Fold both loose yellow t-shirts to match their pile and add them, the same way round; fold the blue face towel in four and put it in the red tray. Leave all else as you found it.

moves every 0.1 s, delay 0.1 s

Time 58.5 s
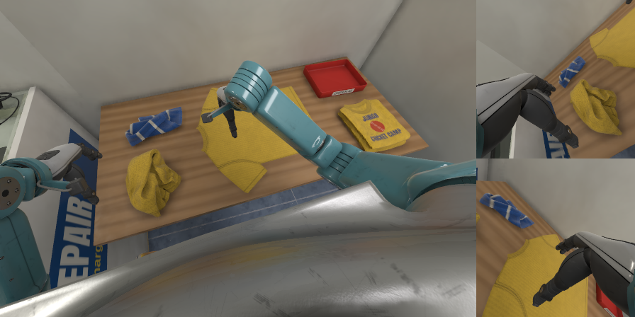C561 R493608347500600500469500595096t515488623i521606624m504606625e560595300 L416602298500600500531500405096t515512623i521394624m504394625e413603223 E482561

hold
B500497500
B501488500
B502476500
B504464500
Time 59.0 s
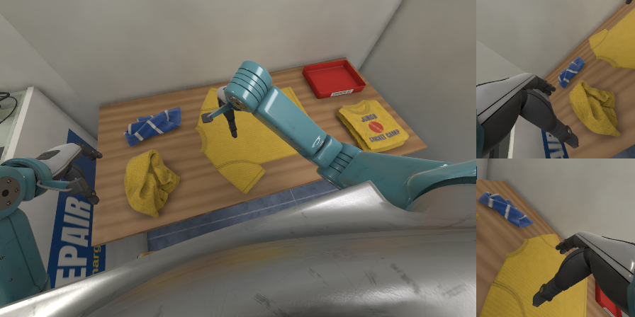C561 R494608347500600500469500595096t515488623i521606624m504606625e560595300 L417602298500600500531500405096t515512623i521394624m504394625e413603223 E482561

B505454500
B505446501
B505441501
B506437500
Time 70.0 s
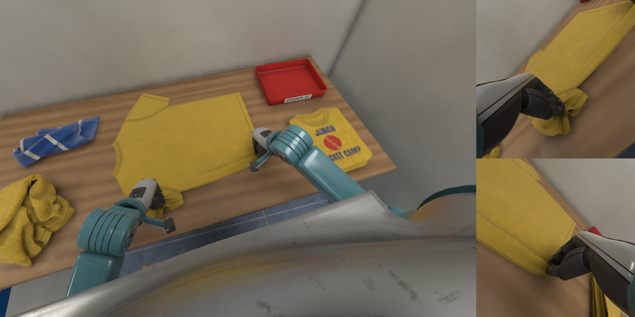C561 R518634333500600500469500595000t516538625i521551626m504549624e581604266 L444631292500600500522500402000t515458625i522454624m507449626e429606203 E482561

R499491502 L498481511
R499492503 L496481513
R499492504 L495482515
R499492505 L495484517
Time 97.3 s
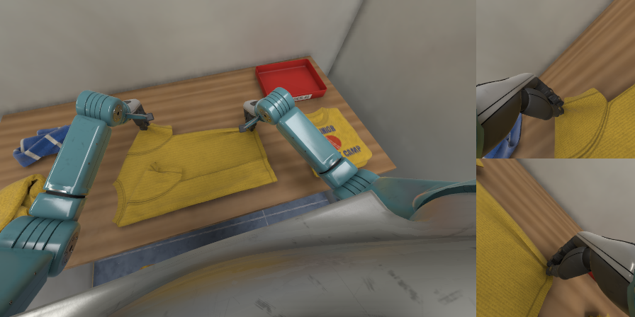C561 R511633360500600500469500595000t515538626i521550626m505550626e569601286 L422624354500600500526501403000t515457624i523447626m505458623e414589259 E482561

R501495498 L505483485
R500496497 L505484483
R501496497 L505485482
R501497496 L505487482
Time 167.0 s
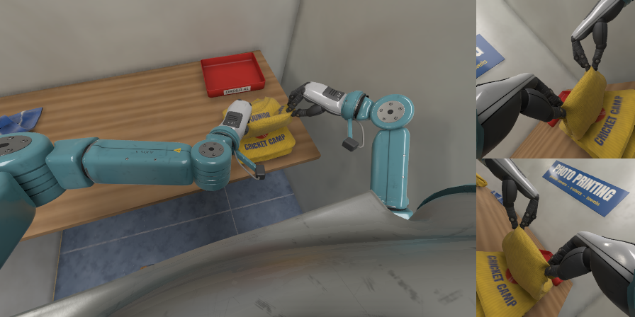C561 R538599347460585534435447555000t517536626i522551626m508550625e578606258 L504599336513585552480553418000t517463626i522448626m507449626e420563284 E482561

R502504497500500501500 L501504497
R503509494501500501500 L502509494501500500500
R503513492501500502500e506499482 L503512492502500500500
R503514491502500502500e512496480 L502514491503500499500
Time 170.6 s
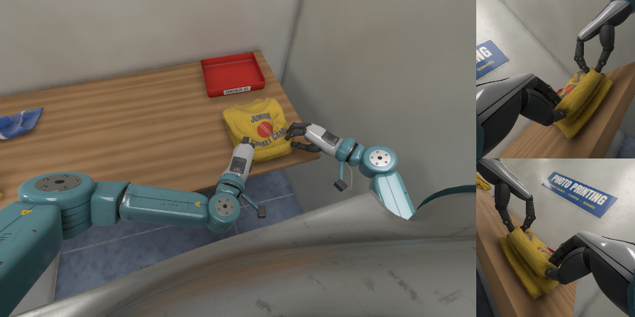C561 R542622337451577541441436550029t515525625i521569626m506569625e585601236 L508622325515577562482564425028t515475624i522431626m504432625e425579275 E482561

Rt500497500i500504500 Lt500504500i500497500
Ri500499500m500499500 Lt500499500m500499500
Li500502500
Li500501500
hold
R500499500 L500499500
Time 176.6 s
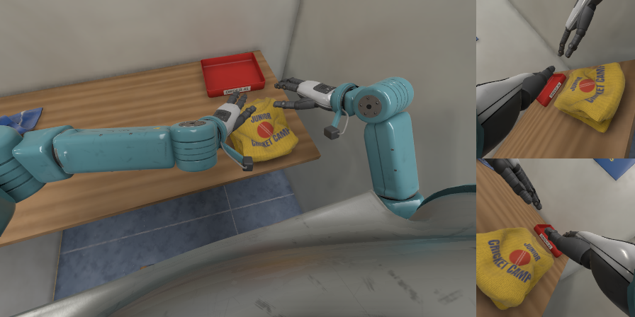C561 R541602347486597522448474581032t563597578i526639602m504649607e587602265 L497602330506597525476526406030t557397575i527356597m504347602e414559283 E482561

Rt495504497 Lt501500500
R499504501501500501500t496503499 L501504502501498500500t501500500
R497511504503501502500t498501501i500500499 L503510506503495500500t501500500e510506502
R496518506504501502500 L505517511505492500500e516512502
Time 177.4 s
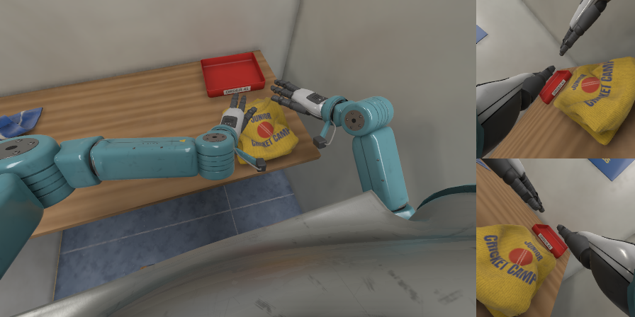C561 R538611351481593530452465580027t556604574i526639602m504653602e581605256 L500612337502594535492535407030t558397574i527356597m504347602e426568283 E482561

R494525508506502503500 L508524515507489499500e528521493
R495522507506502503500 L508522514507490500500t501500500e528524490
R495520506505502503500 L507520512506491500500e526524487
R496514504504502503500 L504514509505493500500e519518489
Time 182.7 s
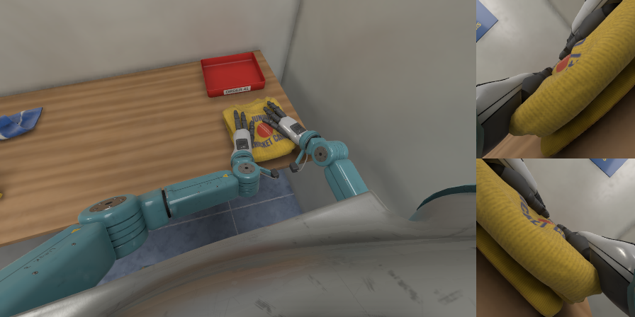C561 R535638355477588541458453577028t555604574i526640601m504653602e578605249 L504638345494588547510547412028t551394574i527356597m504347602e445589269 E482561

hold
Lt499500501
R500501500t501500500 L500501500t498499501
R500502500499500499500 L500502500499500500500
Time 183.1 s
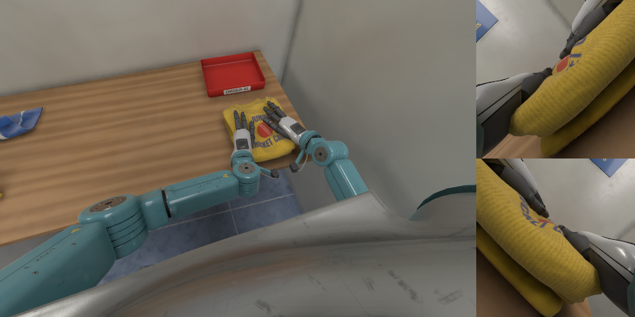C561 R535638355477588541458453577028t555604574i526641601m504653602e578605249 L504638345494588547511547412028t550395574i527356597m504347602e445590268 E482561

R500503500 L500504500
R500504501 L500504500499500499500t501501500
R500505500499500500500i500499500 L500505500t502501500
R500505500i501503496 L500505500499500500500
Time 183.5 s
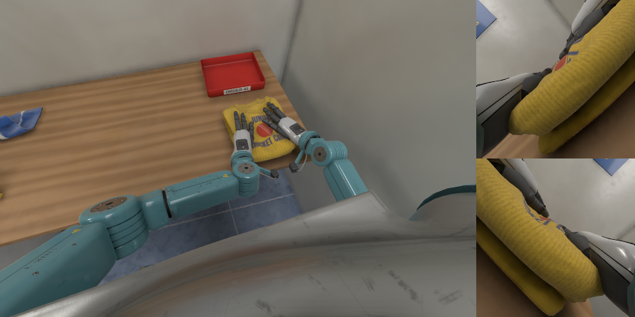C561 R535640355478589540457454578028t556604574i526640601m504653602e578606250 L504640345495589546511546412029t550395574i527356597m504346602e445590268 E482561

R500505500499500499500i501504494 L500505500t499500500i500500499
R500505500i501505493 L500504501499500500500
Rt500499500i500501498 L500504501t499499500
Ri500501497
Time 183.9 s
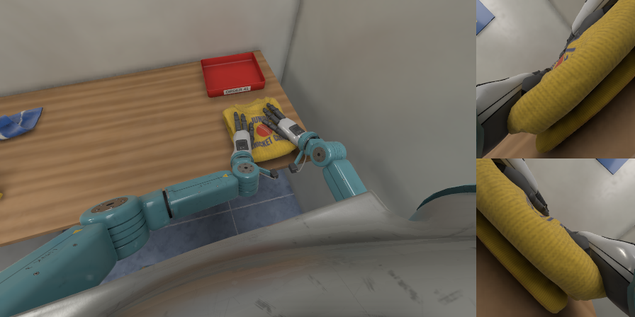C561 R535641355478589540457454578029t555604574i527642598m504654601e578606250 L504641345495589545511545411029t549394574i527356596m504346602e446590268 E482561

Ri501503494
Ri501501496m501499501 L499503500t502501500
Rt500500501i501501495m501499502 Lt500501500i500501501m501501501
R500496500i501502493 L499497500t502501500
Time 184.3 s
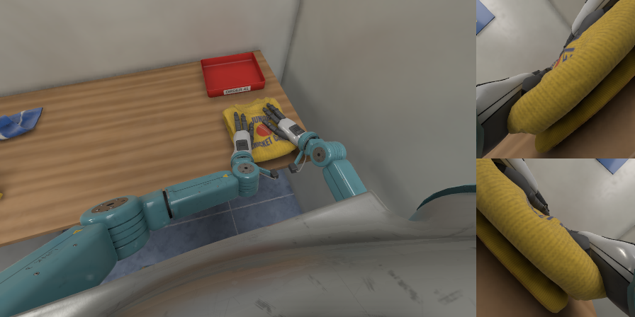C561 R535641355478589540457454578030t555604574i527643596m505654601e578606250 L504641345495589545511545412028t550394574i527356596m504346602e446590268 E482561

R500485500i500502495m500498502 L499486500t501501500
R500476500500500500500t501500501i500500501m500499500 L499476501501500501500t499500500i499501501
R500472500502500501500i499499504 L500471501502500501500t500499500i500500501
R500472500501500501500i499498505m500501499 L499472500501501501500t502500501m499500500e490492507
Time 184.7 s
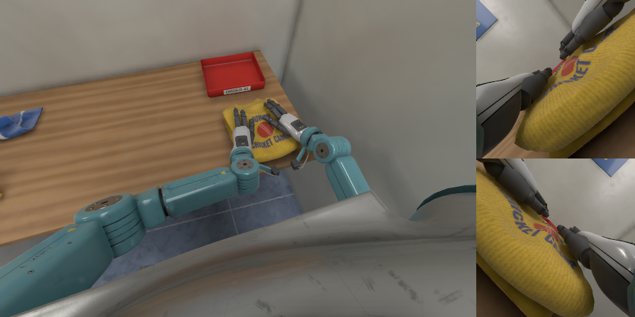C561 R535632355478589541457454578030t556603575i527645593m505653602e578606249 L504632345495589546511546412028t550395574i526357597m505347602e443589269 E482561

R500474501499500499500t501500499i500498504e504499507 L496475499499503500500t504501500e485491508
R498475502498500498500t500500499i500499502e505499512 L491477500498505500500t504502500
R496475503497500498500 L485478499497506500500t503501500
R496476504497500499500 L477478498496506500500
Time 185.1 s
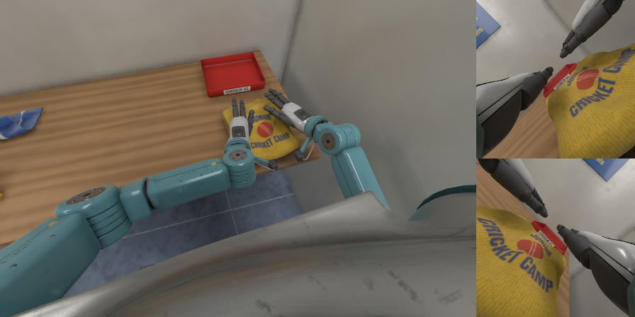C561 R534621356480590538456457579030t556604574i527643597m505653602e579606253 L500622345497590544505544410029t555396574i527356597m504347602e434585272 E482561

R495477505497500499500 L470479497496506500500
R494480506497500498500 L465483496496506500500e457487497
R493482507497500498500 L461485496497506500500t501500500e454485494
R493486507497500499500 L458488496497506500500e454484490
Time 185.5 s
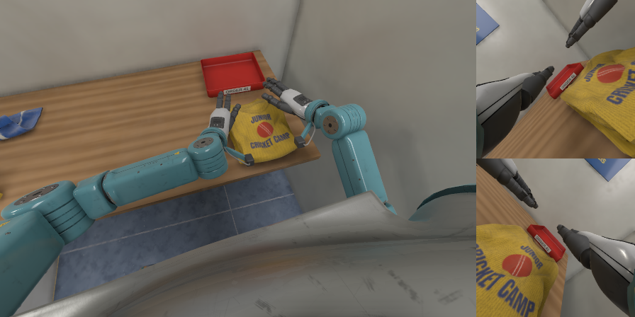C561 R532613358482592534456461581030t556604574i527643597m505653602e576606261 L486614343501592539497539408029t556396574i527356597m504347602e417580271 E482561

R493489507497499499500 L456491495496506500500t499500500e455484486
R493492506497500499500 L457494495496505500500t497499500e459484484
R493495506498500498500 L460497496497504500500e464485483
R495497505499500499500 L470498497t499500500e475488486
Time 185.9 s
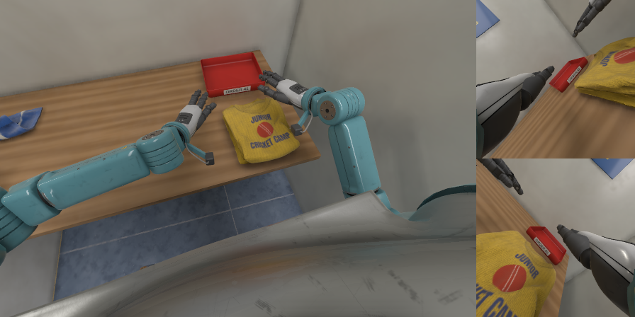C561 R529609361483594531455465582030t556604574i527643597m505653602e574606268 L468612341504594535489535407029t554396574i527356597m504347602e399574264 E482561

L486499499499501500500
hold
R500501500 L500501500500500500500t501500500
hold
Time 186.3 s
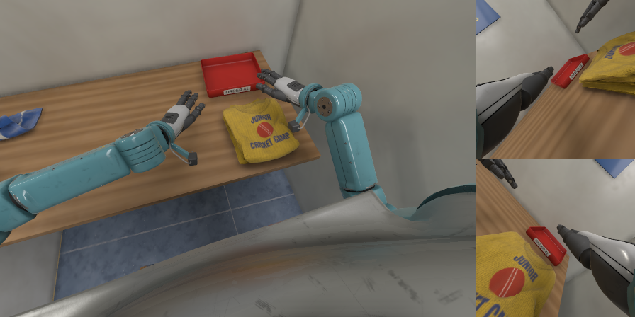C561 R529609361483594530455466582030t556604574i527643597m505653602e573606269 L464612340504594534488534407029t555396574i527356597m504347602e396572263 E482561

hold
R500502498 L511501502501498500500
R501505497501500501500 L523502504501497500500
R503507497502500501500 L531504505502496500500
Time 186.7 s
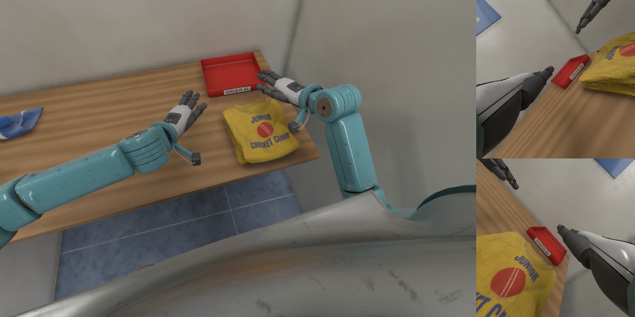C561 R529610361483594531455465582030t556604574i527643597m505653602e574606268 L469612341504594535490535407029t556396574i527356597m504347602e400574265 E482561

R504509496502500501500 L532507506503495500500
R503512496502500501500 L533510506503495500500e535514513
R503515497503500501500 L533513506503494500500e536513512
R504518497503500502500 L533515506503494500500e538513509
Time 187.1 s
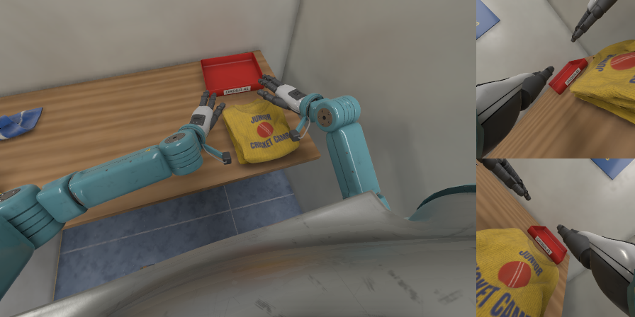C561 R530614359482592533455462581030t556604574i527643597m505653602e575606264 L481615344501592538497538408029t556396574i527356597m504347602e411579269 E482561

R505519496503500502500 L532517505503494500500e539513505
R505520497 L530518504503494500500e538512503
R505521497502500501500 L528519504503494500500e537510501
R504521498502500501500 L524519505503495500500
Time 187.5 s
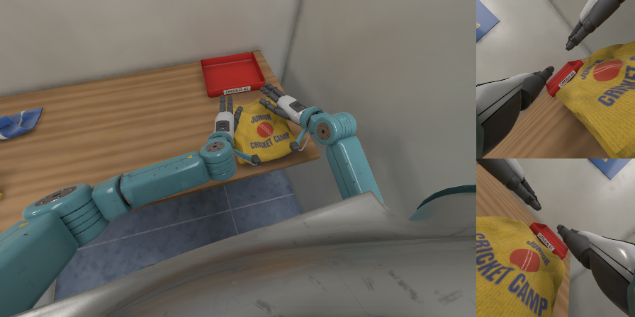C561 R532623358479591537456458579030t556604574i527643597m505653602e577606256 L495623346497591542506542410029t556396574i527356597m504347602e431585272 E482561

R504521498 L521520504502496500500
R504521499 L517521502501497500500
R504519499 L514519502500498500500
R502512500 L508512501
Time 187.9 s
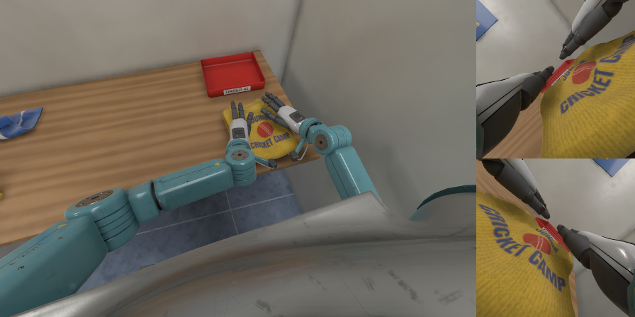C561 R534632358479590538456457579030t556604574i527643597m505653602e579605254 L503632347495590544511544411029t556396574i527356597m504347602e443588270 E482561

hold
hold
hold
R500503500 L500503501
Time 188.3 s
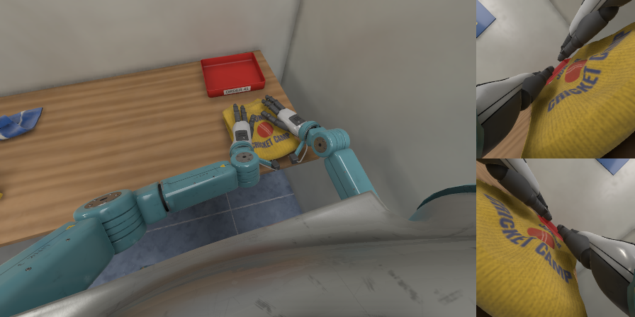C561 R534633358479590538456457579030t556604574i527643597m505653602e579605254 L503633347495590544511544411029t556396574i527356597m504347602e444588270 E482561

R500507500 L500507501
R500510500 L500510500
R500510499 L500511499
R500510500 L500511499
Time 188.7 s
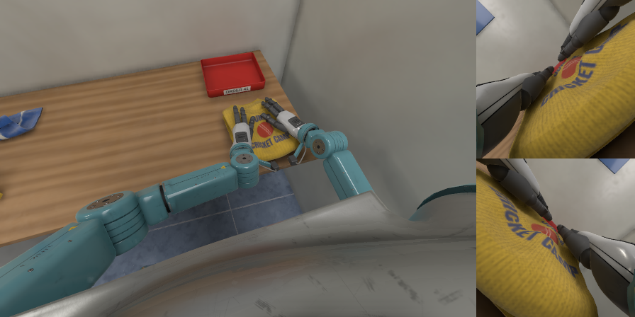C561 R534636358479590538456457579030t556604574i527643597m505653602e579605254 L503636348495590544511544411029t556396574i527356597m504347602e445589269 E482561

R500511500 L500510500
R500510500 L500509500
R501508500 L500508500
R500505500 L500505500t501500500
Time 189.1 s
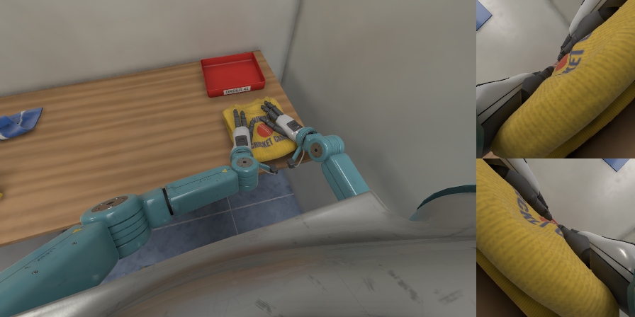C561 R534640358479590538456457579030t556604574i527643597m505653602e580605254 L503640348495590544511544411029t556396574i527356597m504347602e446589269 E482561

Rt499500501
R500501500500500500500 Lt501501500
Lt497500501m501500500
Rm499500500 L499502500t499500501
R500501501 L499502501t493498501i500501500
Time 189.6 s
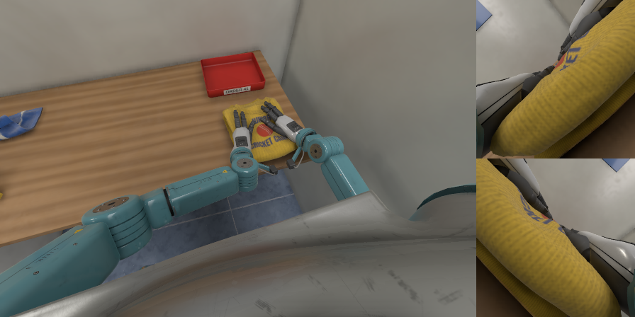C561 R534640358479590539456456579030t555604574i527644596m505654602e580605254 L503640348495590544511544411030t557397574i527356597m504347602e447590268 E482561

R499501502m499499500 L498502503t498499500
R499501504 L498501504t500501500
R499501505i500500501 L498501504t503502500
R499501505 L498502505e501496504
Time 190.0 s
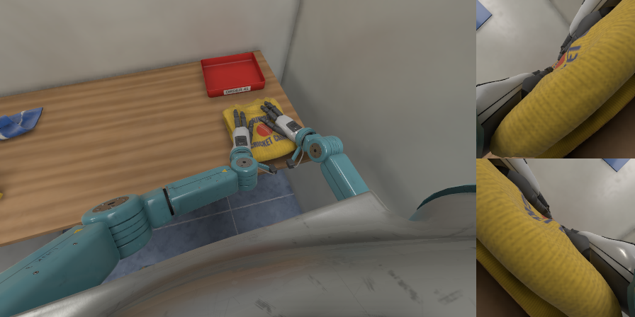C561 R533640359479590539456456579030t555604574i527644596m504653602e580605255 L503640349495590544511544411029t554396574i527357597m505347602e447589269 E482561

R498501504m500500501 L498502505t502501500m499500500
R499501504i499500500 L498501505t501500500
R499501504i500501499 Lt500499500
Rt500500499m501500500 L499502503i500499500
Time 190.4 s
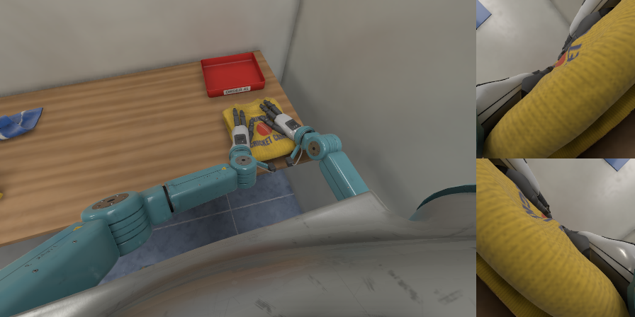C561 R533641360479590538456456579030t555604575i527644597m504653602e579605256 L503641350495590544510544411030t556397574i527357597m504347602e447588270 E482561

Ri500501498 L499502502
hold
Rt498501500 Lt500500501
Rt497501501
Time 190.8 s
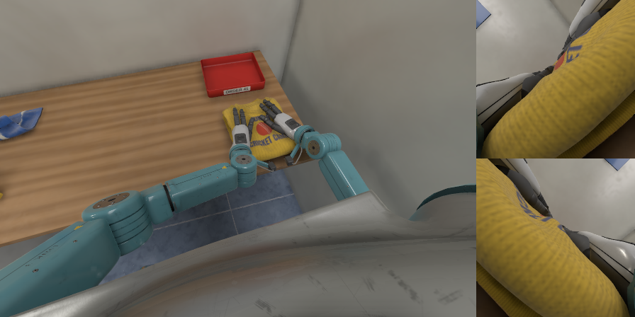C561 R533641360479590538456456579030t555604574i527644597m505653602e579606257 L503641350495590544510544411030t556396574i527356596m504347602e447588270 E482561

R500497500t496501501i500501498 L498498500t501501501
R500491499498500499500i501501497 L498492499497500500500
R501486498497499498500 L499487498496500500500t498500500
R502484496496499498500t502500500e499501500 L501483496496501500500
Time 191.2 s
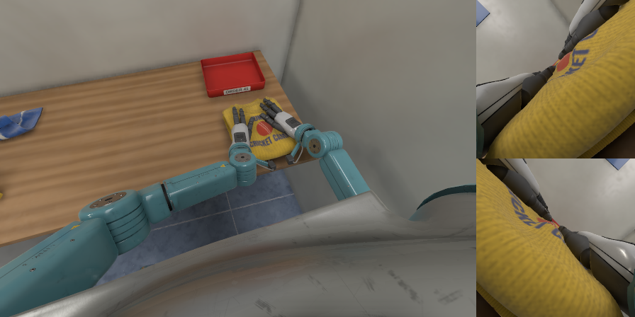C561 R533637360480591536455458579028t551605574i527642599m505653602e579606256 L502638350495591541511541410031t557397575i527356597m504347602e445588270 E482561

R503485493496499498500t504499500i500502497 L501485493495501500500
R504488491495498497500 L501488491494501499500
R506491490494498496500 L502491488493502499500
R507494488493498496500i500502497 L502493485492502499500t500499500
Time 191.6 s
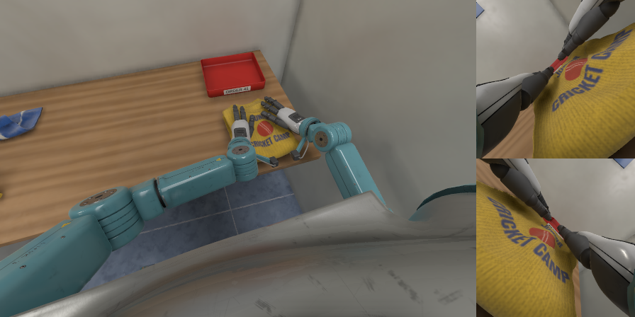C561 R535632356483594529452466581028t555604574i527642600m505653602e581605257 L503632345497594533509534406030t555397574i527356597m504347602e442587271 E482561

R507496486493498496500 L501495484493502500500
R508497486494499497500 L502498484494502500500e494499501
R506498490496499498500 L502499488495501500500
R503500495 Lt501500500
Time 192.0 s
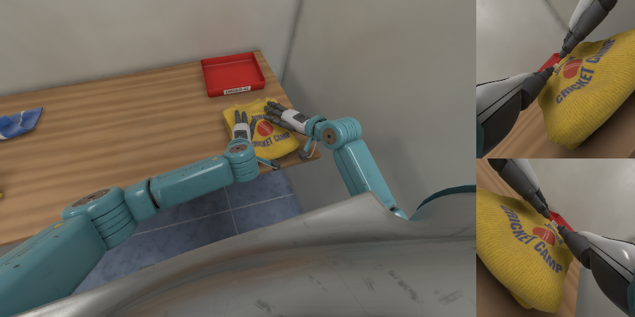C561 R538631350487597521449475582028t555604574i527641600m505653602e584604256 L504631339498597525507525403030t555396574i527356597m504347602e439587271 E482561

hold
R500500500
hold
R500501501 L500501500t499499500
R500503500 L500504500
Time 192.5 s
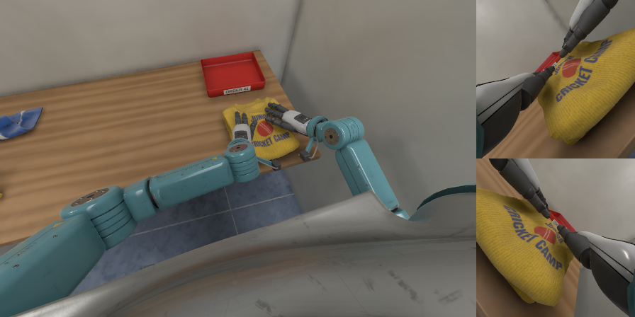C561 R538631350487597521449476582028t555604574i527641600m505653602e584604256 L504631339498597524507524403030t556396574i527356597m504347602e439587271 E482561

R500506500 L500506500
R500508500 L500507500
R500508500 L500508500
R500508500 L500508500
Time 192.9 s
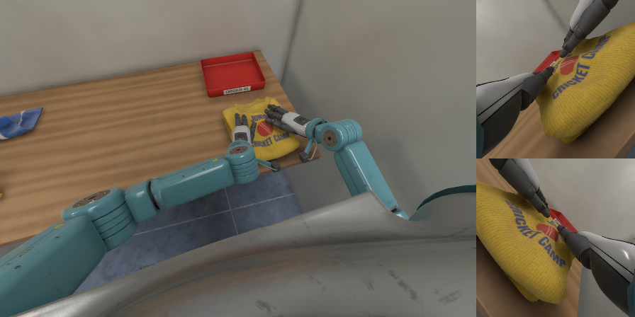C561 R538634350487597521449476582028t555604574i527641600m505653602e584604255 L504634339498597524507524403030t555396574i527356597m504347602e440587271 E482561

R500507500 L500507500
R500507500 L500507500
R500505500 L500505500
Ri500503496 L500503500
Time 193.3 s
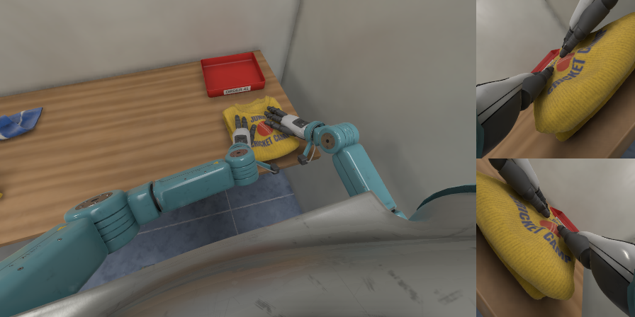C561 R538636350487597521449475582029t555604574i527642599m505654601e584604255 L504636339498597525507525403031t555396574i527355596m504345600e440588270 E482561

Ri500503495m500499501 Li500501501m501502502
R500502500499500499500i501504495m499499502 Lm501502503
Ri501504494 Li500502501
Ri501503495m500498503 Lm500503504
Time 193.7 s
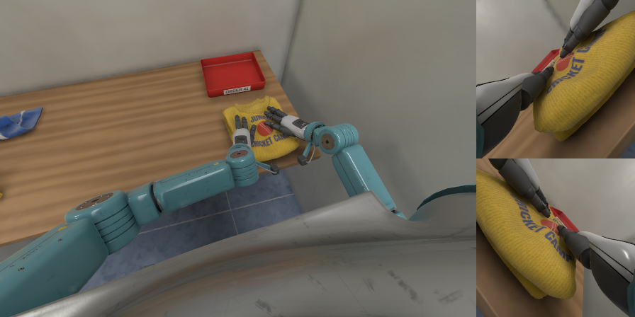C561 R538636350487597521449475582031t555604574i527644597m504655600e584604255 L504636339498597525507525404031t555396574i527356596m505345600e441588270 E482561

Ri501503494m500497503
R499501502i501503494 L499502502i500502502
R499501504i500502496m500497502 L498502504m500503503
R498501505i500501499 L498502505m500504503
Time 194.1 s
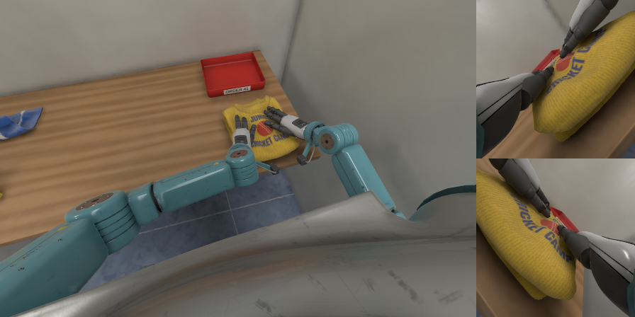C561 R538636351487597521449475582030t555604574i527645595m504654601e584604255 L504636340498597526507526404030t555396574i527357596m504346601e441588270 E482561

R498501506 L498502506
R498502507m500498503 L497502507i500501502m500503503
R498502508 L497502507
R498501508 L497502507i500500501
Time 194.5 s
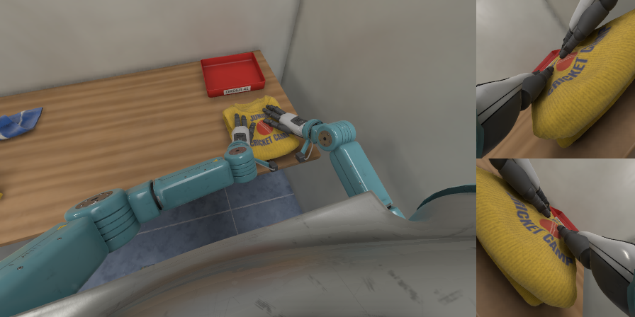C561 R537636353487597521449475582031t555604574i527646595m505654601e583604258 L503636342498597526506526404029t555396574i527357597m505347602e441588271 E482561

R498501507 L497502507
R498501506m499497503 L497502507m499502503
R499501505 L497502506
hold
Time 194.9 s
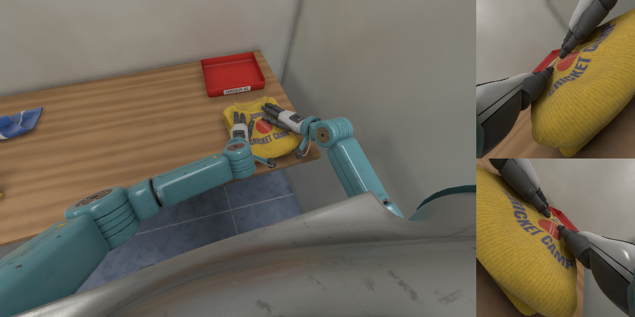C561 R536636355487597521449475582030t555604574i527646595m505653602e582604260 L502636344498597526506526404029t555396574i527357597m505347602e441587271 E482561

R500501502
Li499501500m498502502
hold
Li499500500
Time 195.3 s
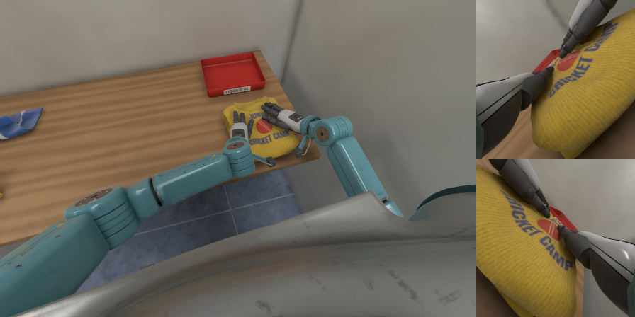C561 R536636356487597521449475582030t555604574i527646595m505653602e582604260 L502636344498597525506526404029t555396574i527357597m505347602e441587272 E482561

R500494500 L499494499m498501502
R500483498m498499502 L497483498e492494505
R499474497 L495475497e487489508
R498472497m500501500e497500505 L493471496499500499500i501500500m500498498e485488509
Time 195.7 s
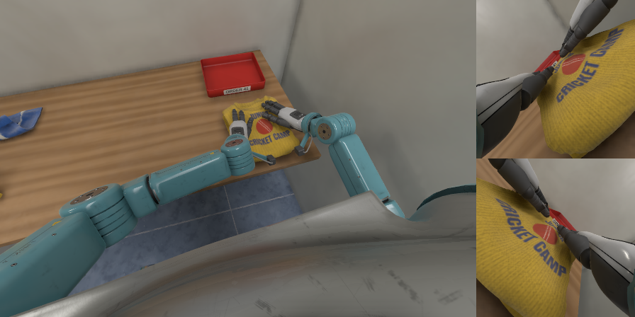C561 R536630355487597521449476582030t555604574i527646595m503652604e583604261 L501630343498597525507525403029t555396574i526357597m503348604e438585273 E482561

R497473498499501499500m501501499 L489472495498501500500m501497497e481490506
R496475500498502499500m501501498 L483474495498502500500e477492504
R495476501m501501498 L476474494498503500500m501498498e471491501
R494477500498502499500m500501499 L470474493498503500500m501500500
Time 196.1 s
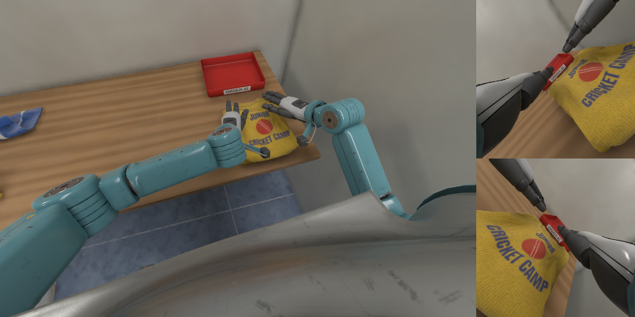C561 R535619354488597519450478584030t555604574i527646595m504653602e580604265 L494619341499597522504522403030t555396574i527357597m504345601e428581275 E482561

R493478500498502499500 L464475491498503500500m500502501
R493479500498502499500 L459477489498503500500
R493481500498502499500 L456478488497503500500e456486488
R494482500498502499500 L456480488497503500500m500501500e456484486
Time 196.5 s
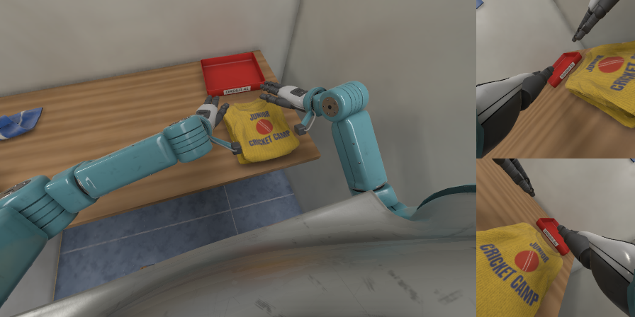C561 R532611354491598517452481586031t555604574i527646595m504654602e578604271 L477609336500598520500520402028t555396574i527357597m504349606e411576271 E482561

R495484500498502499500 L457481488498502500500m500501500
R496486499498502499500 L459483487498501500500m500496495
R496486499498501499500 L460483486498499500500
R497487499498501499500m500500499 L461485485498498500500
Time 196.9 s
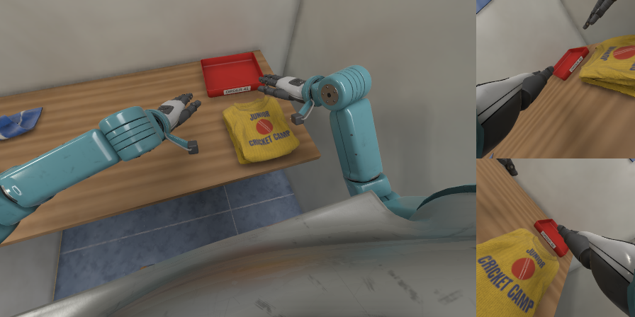C561 R530604354492599514454484588031t555604574i527646595m504654602e575603277 L460601331501599517498517402027t555396574i527357597m504350607e395571263 E482561

R497488500498501499500 L462486485499498501500e471484477
R497489500498501499500m500499500 L463487484499498501500m500501500e472483475
R497491500498501499500m500500501 L464488484499497500500e474484473
R498492500498501499500 L465491483498497500500m500496495
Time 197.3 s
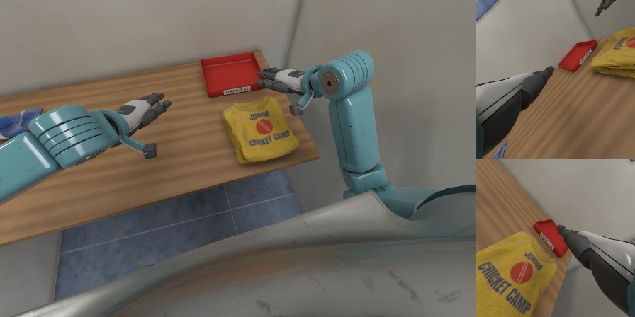C561 R529599354494599511456487589030t555604574i527646595m504653602e573602282 L444596324500599516501516401026t555396574i527357597m504352609e383564252 E482561

R498493500498501499500 L466492484m500494493
R498494500498500499500m500501499 L468493485499498500500
R499496500498500499500m500502498 L471494485499498500500
R499497500 L474495486499498500500m500501500
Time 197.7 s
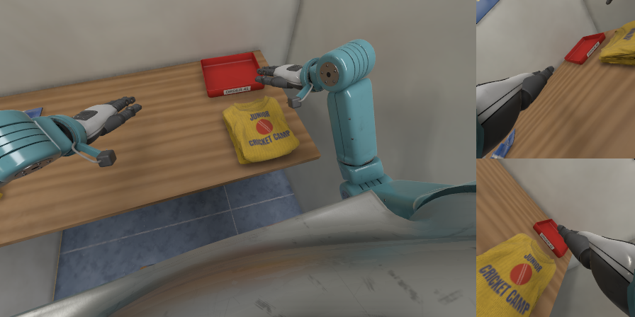C561 R529597354496600509456490589031t555604574i527646595m504654601e572601286 L430592317499599515504515401028t555396574i527357597m504349605e375558239 E482561

R499498500499501499500 L482497491
L492499496m500501500
R500500500 Lm500494493
hold
